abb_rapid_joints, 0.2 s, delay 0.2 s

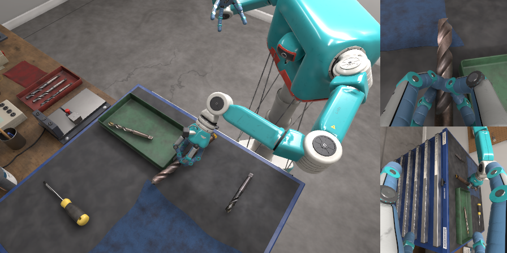R joints 49 32 -5 126 97 -88 63, 352 -78 212, 2 88 -47, 94 14 31, 126, tips 0 -73 123, 72 0 123, 0 72 123, -72 0 123. L joints 62 64 -55 99 -144 85 37, 605 420 66, 62 44 -65, 78 -30 55, 10, tips 0 3 114, 6 0 116, 0 -20 123, -22 0 122. Torso joints 601. Camera 624 779 773, -8 -56 -82, -99 14 0
T_ROB_R: MoveAbsJ [49.1,31.8,-5.5,125.6,96.5,-87.5,63.0], vmax, fine, tool0;
T_ROB_R: g_MoveTo 126.1;
T_ROB_R: Set_thumb [0.0,-72.5,123.2];
T_ROB_R: Set_index [72.4,0.0,123.3];
T_ROB_R: Set_middle [0.0,72.4,123.3];
T_ROB_R: Set_ring [-72.4,0.0,123.3];
T_ROB_L: MoveAbsJ [61.9,64.5,-54.8,98.8,-143.5,85.4,37.2], vmax, fine, tool0;
T_ROB_L: g_MoveTo 9.6;
T_ROB_L: Set_thumb [0.0,3.1,114.4];
T_ROB_L: Set_index [5.5,0.0,116.1];
T_ROB_L: Set_middle [0.0,-19.9,122.8];
T_ROB_L: Set_ring [-21.9,0.0,122.2];
Set_torso [600.8];

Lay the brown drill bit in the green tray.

T_ROB_R: MoveAbsJ [48.9,31.9,-5.4,125.8,96.6,-87.5,63.0], vmax, fine, tool0;
T_ROB_L: MoveAbsJ [64.6,65.4,-53.4,99.8,-139.5,78.3,26.0], vmax, fine, tool0;
T_ROB_L: g_MoveTo 0.0;
T_ROB_L: Set_thumb [0.0,-14.7,97.4];
T_ROB_L: Set_index [-25.7,0.0,81.3];
T_ROB_L: Set_middle [-0.5,26.3,72.2];
T_ROB_L: Set_ring [26.1,0.0,73.7];
